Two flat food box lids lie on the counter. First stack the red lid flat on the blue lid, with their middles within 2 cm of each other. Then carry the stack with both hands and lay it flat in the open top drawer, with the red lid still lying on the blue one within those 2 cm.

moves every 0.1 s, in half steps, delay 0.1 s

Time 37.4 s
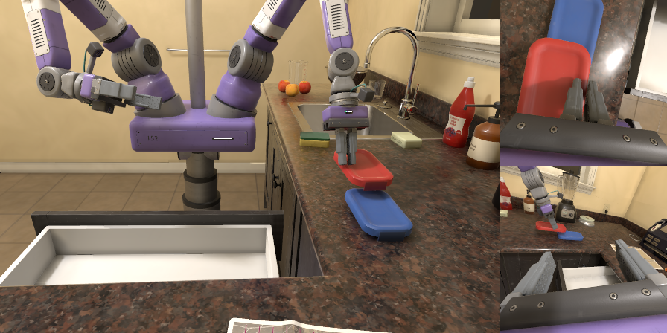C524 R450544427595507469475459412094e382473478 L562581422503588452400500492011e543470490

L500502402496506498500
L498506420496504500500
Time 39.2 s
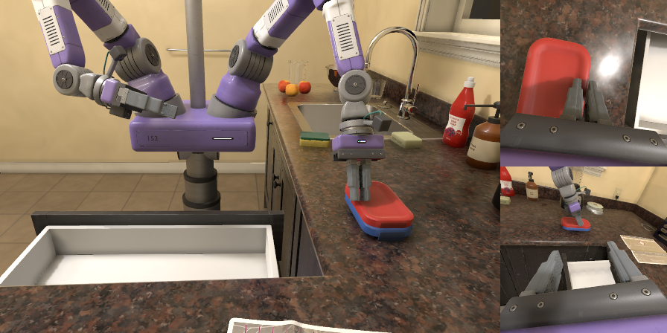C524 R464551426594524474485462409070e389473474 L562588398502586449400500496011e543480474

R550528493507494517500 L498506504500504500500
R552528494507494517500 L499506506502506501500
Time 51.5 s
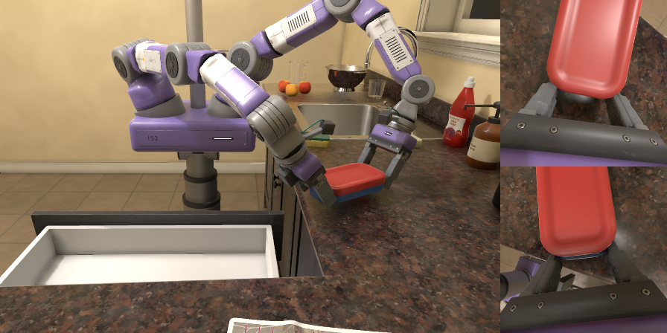C524 R544592413551581529549500413071e469528454 L579592433459588476450501587071e565491489

R518482509 L477486489
hold
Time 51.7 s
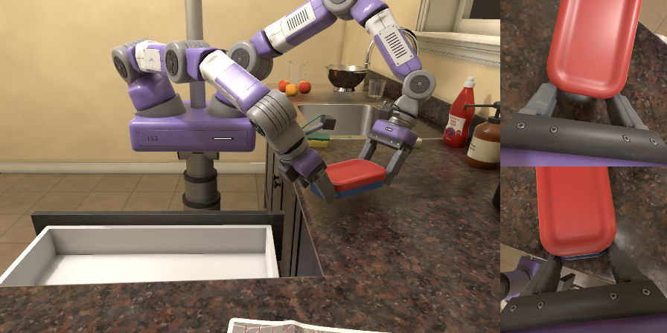C524 R544590413551581529549500413071e468527454 L579590432459588476450501587072e565490489

L476498491
hold
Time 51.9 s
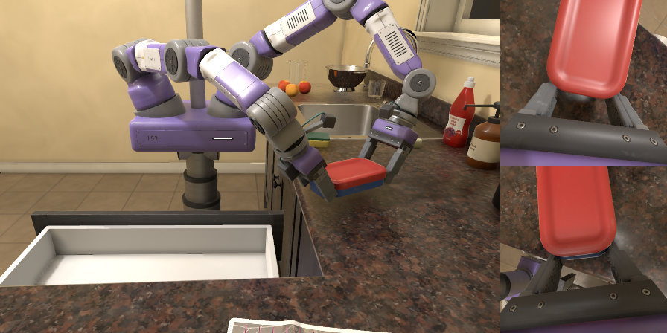C524 R544590413551581529549500413071e468526454 L579590432459588476450501587072e565490489

hold
R512496508 L469500485
R502496505503504495500 L460500481497506507500
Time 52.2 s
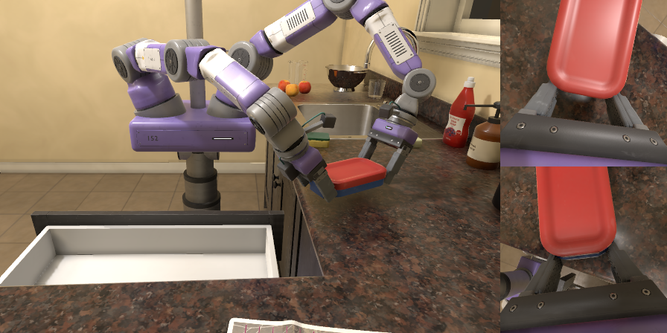C524 R544590413551581529549500413071e468526454 L579590432459588476450501587072e564490489

R487496498503508495500 L448500475497508507500
R474498494502510496500 L435500469499510506500
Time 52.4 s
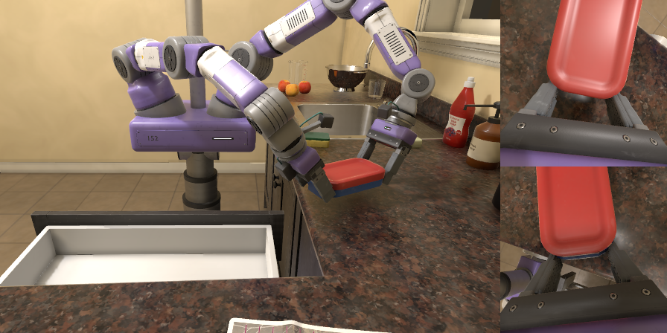C524 R541590413551581528548500412071e466521453 L576590431459588476451501587072e564489488

R459496489502510496500e476446500 L421498462499512506500
R447496486503512495500 L408498456499514506500
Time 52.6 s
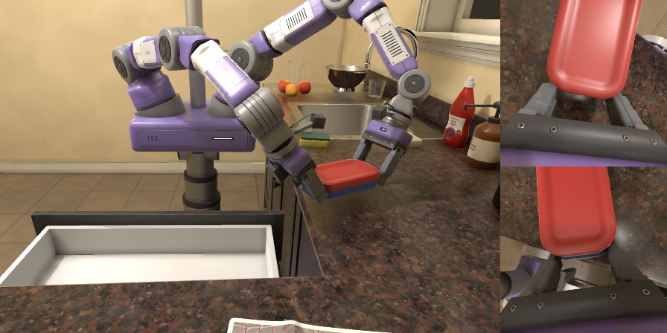C524 R534589410552581526545500411072e463515452 L570590427458588478455501589072e562488486

R435496483503516495500 L399498452499516506500e486502473
R427496481502516496500 L390498448498516508500
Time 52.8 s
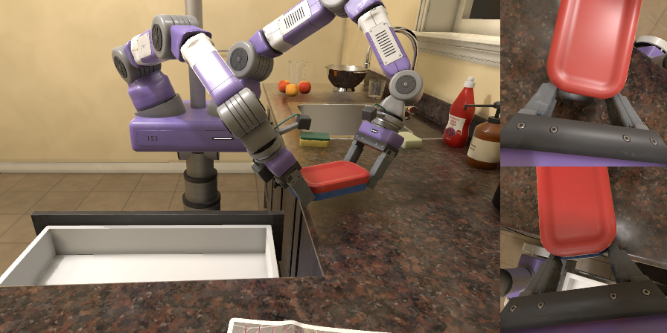C524 R527589408553581525542500409072e458509451 L564590424457588480458500591072e560488484

R424496477502516496500 L386500446497516507500
R424496477502516496500 L386498446497518505500
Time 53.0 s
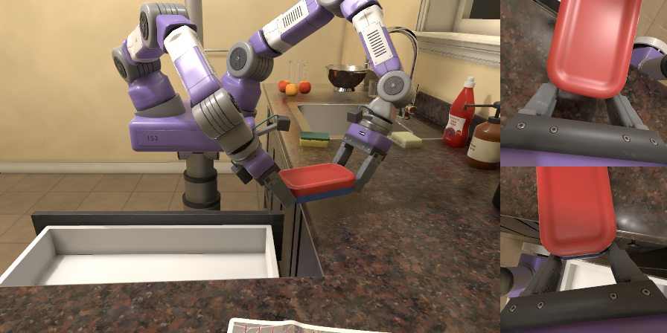C524 R517589405555581521537500407072e452504450 L554589419456588482463500593072e558488480

R426496478502516496500 L385498448499518506500
R426496478502516496500 L386498450499516506500
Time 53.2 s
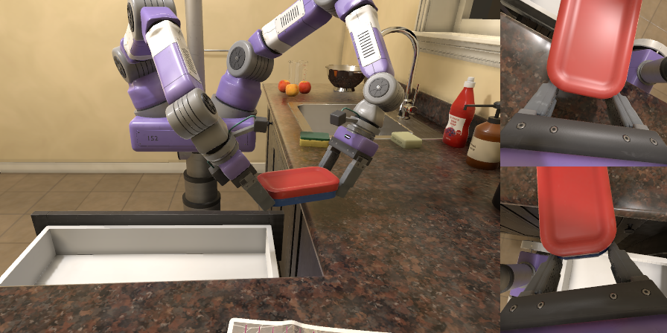C524 R506589401556581518531500405072e446501448 L544589413455588484468501595072e555488476

R427496476503516495500 L386498450499516506500
R427498476503516495500 L386498450499516506500
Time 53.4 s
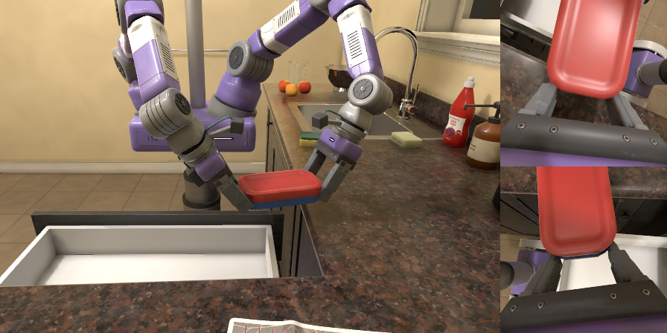C524 R493589398557581515525500403072e439499447 L532589407454588488474500597072e551489471

R429502477502516496500 L385504452499516506500
R431508478502514496500e463496494 L388510456499516506500
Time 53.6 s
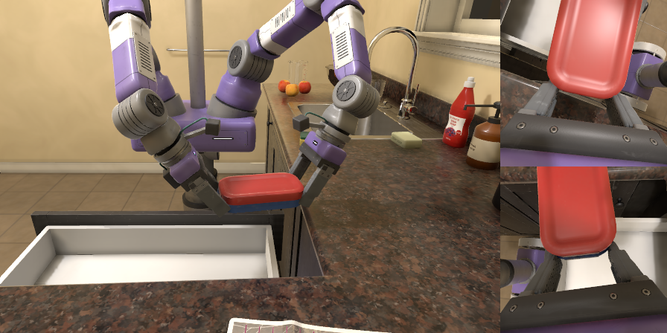C524 R486589395558581512521500402072e434497446 L524589403453588490478500598072e547491466

R436516481502514496500 L392518462499514506500
R441528485500512496500 L396528466499512506500
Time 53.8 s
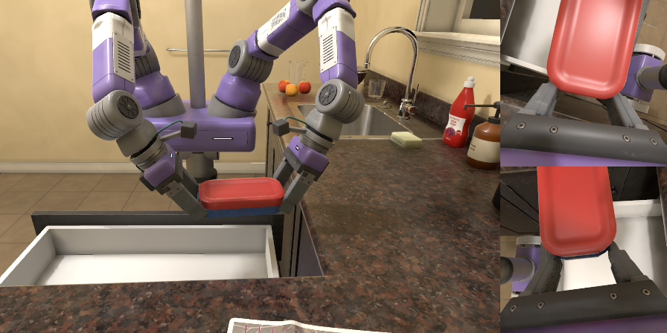C524 R476590392558581510517500401072e430498445 L515591398453588492483500599072e543494461

R443540489500510496500 L400538473499512506500
R447548490502510496500 L402548478500510504500
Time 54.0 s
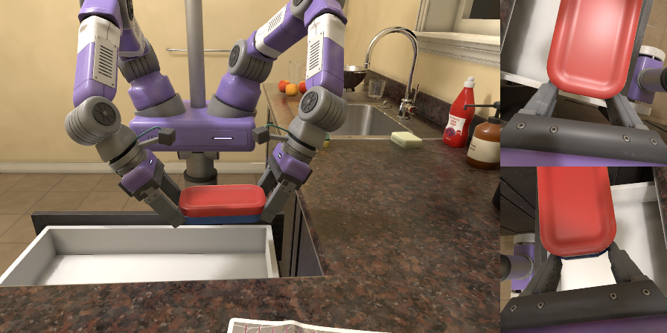C524 R467594391558581507513500401072e425500444 L506595395452588494487500599072e539497456

R452556493502508496500 L407556482500508504500
R455564496500506496500 L409562486499508506500
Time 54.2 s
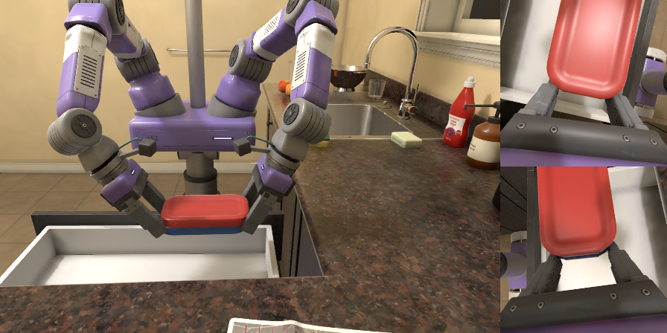C524 R459600389558581506510500400072e421504442 L498600393453588495490500599072e534502451

R457566497500506496500 L412566489499508506500
R460566496500506496500 L414566490499506506500
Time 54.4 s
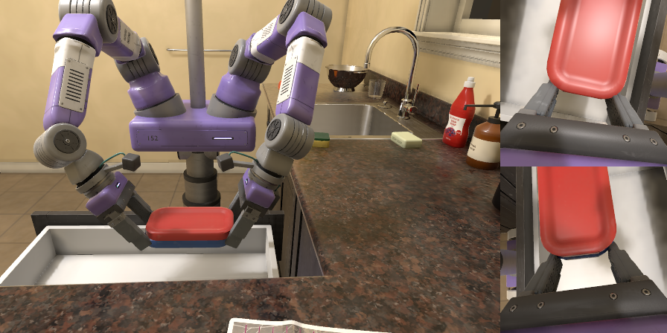C524 R452607389558581504507500400072e417509440 L491608391452588496492500600072e531508447

R466564497500506496500 L420564491499506506500
R475564497 L430562493500506504500
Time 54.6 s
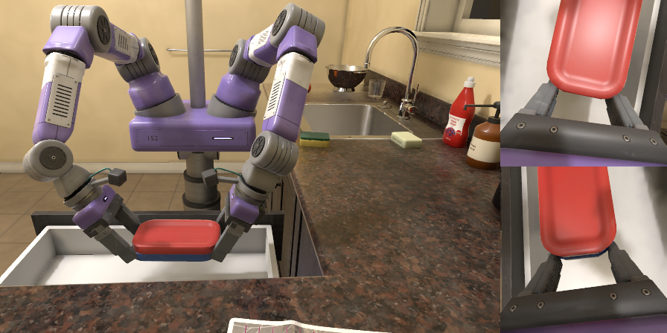C524 R444616388558581503505500400072e413514438 L483617389452588497495500600072e527515444

R486558498500504496500 L440556496
R494552499 L447550499
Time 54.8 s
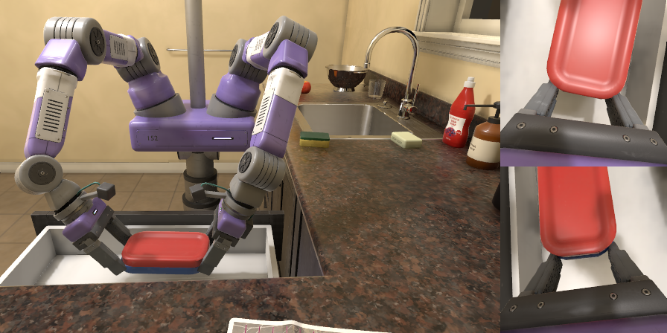C524 R440621388558581502504500400072e410520437 L480622389452588498495500600072e523520442

R504540500 L457540502499502506500
R511532501 L466532502
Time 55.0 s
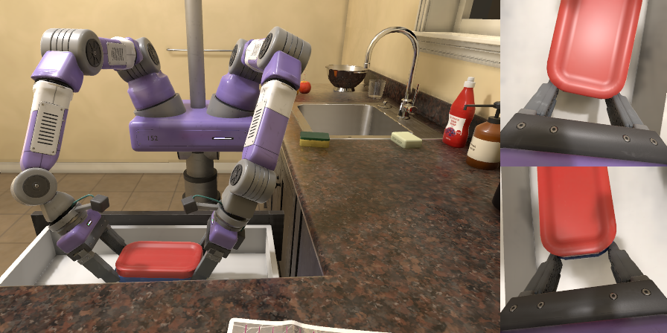C524 R437627388558581502504500400072e409524437 L477627388452588498496500600072e522524441

R517522501 L471522501e499530497
R519514502 L474514503
